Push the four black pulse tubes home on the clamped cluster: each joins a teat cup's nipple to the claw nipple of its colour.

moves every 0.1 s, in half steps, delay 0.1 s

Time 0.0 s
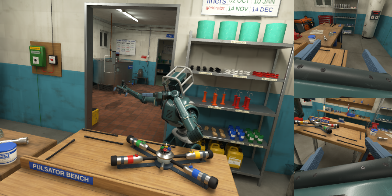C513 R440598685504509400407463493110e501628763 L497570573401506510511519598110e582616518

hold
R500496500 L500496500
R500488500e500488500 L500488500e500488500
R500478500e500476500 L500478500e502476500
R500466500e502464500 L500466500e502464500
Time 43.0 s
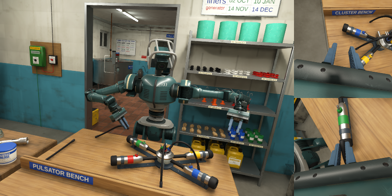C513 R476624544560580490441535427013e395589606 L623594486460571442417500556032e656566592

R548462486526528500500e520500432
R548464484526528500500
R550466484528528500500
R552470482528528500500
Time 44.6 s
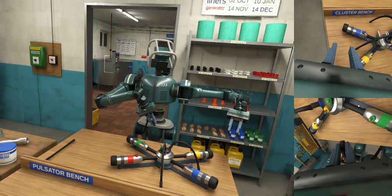C513 R519607525550586508415547525013e430585555 L623594486460571442417500556032e656566592

R548516466524530506500
R546520464522528508500
R544524464522528508500
R540528464520526506500
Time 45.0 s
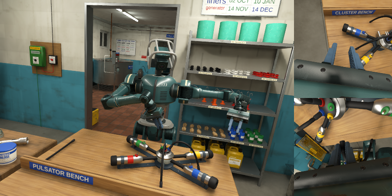C513 R529611517547587512421536550013e442583549 L623594486460571442417500556032e656566592

R536532464516524506500
R526536466510516504500
R518536470506508502500
R508530478
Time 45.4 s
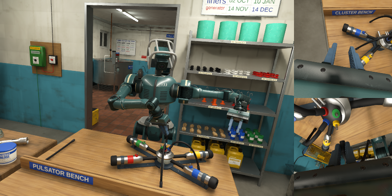C513 R537617510546588515429525566013e453583546 L623594486460571442417500556032e656566592

R502522488
R500512494
hold
hold
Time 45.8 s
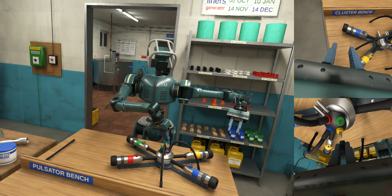C513 R538622507545588516430525567013e456585546 L623594486460571442417500556032e656566592

hold
hold
R498506498
R498512494
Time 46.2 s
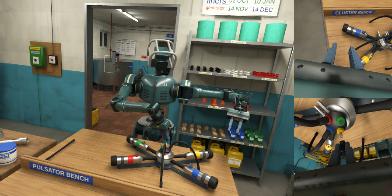C513 R538622506545588515430525567013e456585546 L623594486460571442417500556032e656566592

R500514494
R500512494
R500512496
R498512494500502502500
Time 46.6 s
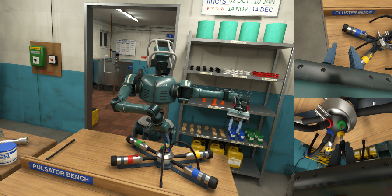C513 R538625505546588515430525567013e457586546 L623594486460571442417500556032e656566592

R498514494
R496518490498500502500
hold
hold
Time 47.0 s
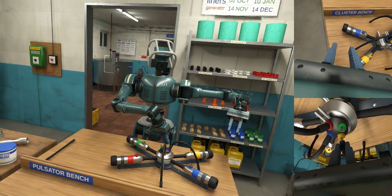C513 R538626505546588515430525567013e457586546 L623594486460571441417500556032e656566592

R498512494
hold
R498512494
R496522488498502504500
R496532484
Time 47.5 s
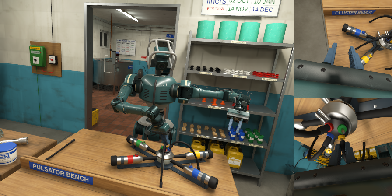C513 R537627504545588515430525567013e458586546 L623594486460571442417500556032e656566592

R494538480496504506500
R494544478494504506500
R494544478
R494534482
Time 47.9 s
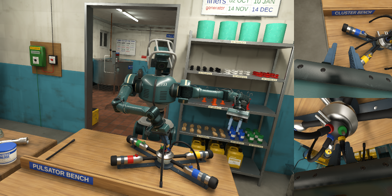C513 R537628504545588515429525566013e459586546 L623594487460570441417500556032e656566592

R496526486498504504500
R496516492500504502500
R498504498500504500500
R500494502502502500500
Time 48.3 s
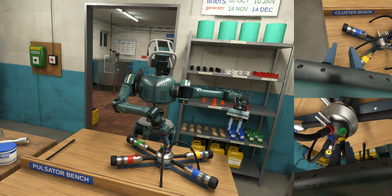C513 R537628504545588516430525567013e458587546 L623594486460571441417500556032e656566592

R500492502502500500500
hold
hold
hold
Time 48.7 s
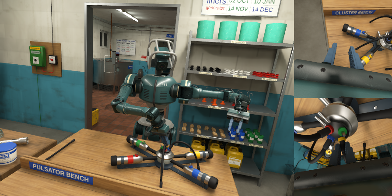C513 R537628504545588516430524567013e458587546 L623594486460571442417500556032e656566592

R500492502500500498511
hold
hold
hold
R496502498
